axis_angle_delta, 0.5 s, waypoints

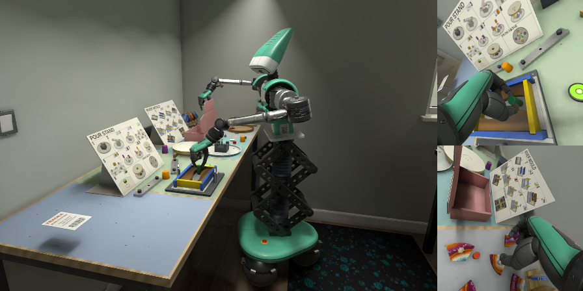R 472 -460 173, 0 1 -100, 77 64 1, 27, tips 16 18 124, 15 76 125, 6 44 74, -10 40 66, -22 39 60. L 458 443 64, 2 2 -100, -100 -6 -2, 9, tips 16 -29 124, 16 -61 125, 7 -45 63, -10 -43 56, -22 -42 51. Base. Camera 358 1726 546, 1 -96 -29, -100 -1 0

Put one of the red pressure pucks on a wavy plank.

right position: 0.0 0.0 0.1; rotation: -0.60 0.60 0.53 0.3; thumb: 0.0 0.0 0.0; index: 0.0 -0.1 0.0; middle: 0.0 0.0 0.0; ring: 0.0 0.0 0.0; little: 0.1 0.1 -0.1
left position: 0.0 -2.0 4.0; rotation: 0.07 0.77 -0.64 0.5; gripper: 3.0; thumb: -0.1 1.6 0.0; index: -0.1 -1.8 0.0; middle: 0.0 0.1 0.4; ring: 0.0 0.2 0.3; little: 0.0 0.1 0.3
base: 0.0 0.0 0.0
